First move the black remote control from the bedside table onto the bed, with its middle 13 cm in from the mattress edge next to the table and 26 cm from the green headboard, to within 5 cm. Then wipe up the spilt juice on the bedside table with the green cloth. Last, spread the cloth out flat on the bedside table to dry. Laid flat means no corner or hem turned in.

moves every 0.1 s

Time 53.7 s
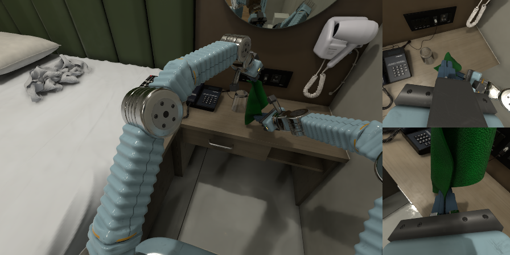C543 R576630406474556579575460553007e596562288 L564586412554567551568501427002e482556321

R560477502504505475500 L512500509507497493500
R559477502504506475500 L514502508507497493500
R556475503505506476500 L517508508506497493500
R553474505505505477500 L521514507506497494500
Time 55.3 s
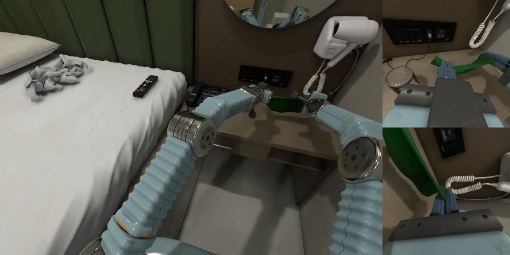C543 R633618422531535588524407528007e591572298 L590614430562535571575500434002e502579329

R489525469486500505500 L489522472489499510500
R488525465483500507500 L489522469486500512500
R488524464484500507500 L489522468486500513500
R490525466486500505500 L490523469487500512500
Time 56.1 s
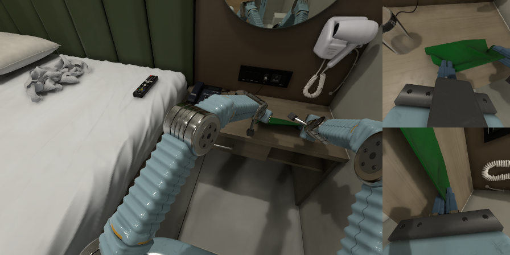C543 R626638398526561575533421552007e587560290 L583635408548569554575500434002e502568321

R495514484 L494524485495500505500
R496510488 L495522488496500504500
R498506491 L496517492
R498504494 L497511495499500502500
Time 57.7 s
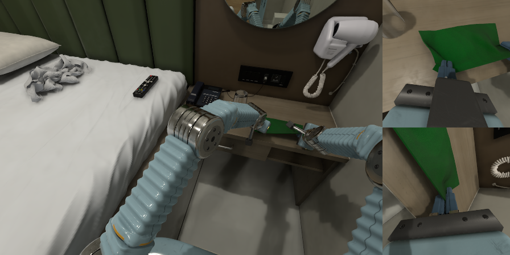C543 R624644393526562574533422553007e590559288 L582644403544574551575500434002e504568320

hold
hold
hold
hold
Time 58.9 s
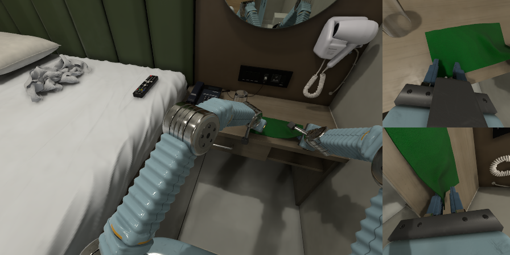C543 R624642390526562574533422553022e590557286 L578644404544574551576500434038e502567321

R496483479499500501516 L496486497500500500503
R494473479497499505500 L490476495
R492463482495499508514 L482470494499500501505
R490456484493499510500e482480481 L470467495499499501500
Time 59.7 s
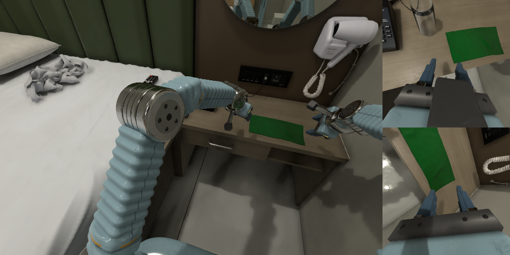C543 R619618378512574567545436563050e583544271 L557624401541576549577500436050e483551315

L456469498498499502500
R499497500 L464475498498499502500
L474482498
L486490499
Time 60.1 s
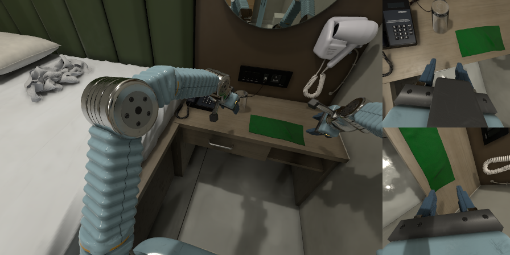C543 R619617378511575566545437563050e583544271 L542613400539578548577500437050e472546311

L495495499499500500500
hold
hold
hold
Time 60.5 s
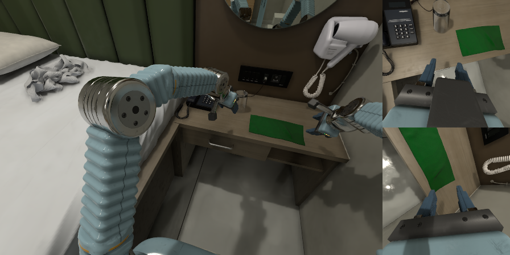C543 R619617378511574566545437563050e583544271 L541613400539579547577500436050e470545311

hold
hold
hold
hold
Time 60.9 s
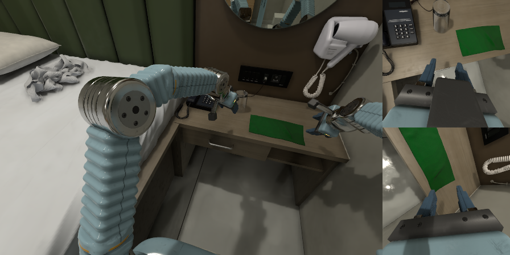C543 R619617378511574566545437563050e583544271 L541613400539579547577500436050e471546311

hold
hold
hold
hold
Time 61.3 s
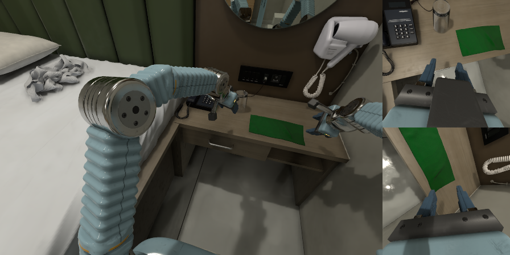C543 R619617378511574566545437563050e583544271 L541613400539579547577500436050e471546311

hold
hold
hold
hold
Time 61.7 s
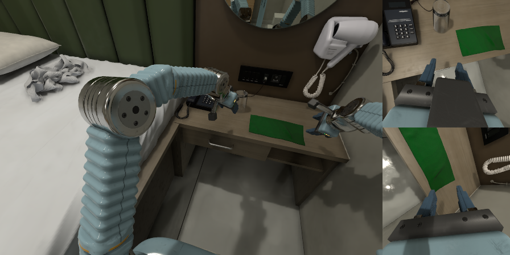C543 R619617378511574566545437563050e583544271 L541613400539579547577500436050e471546311

done
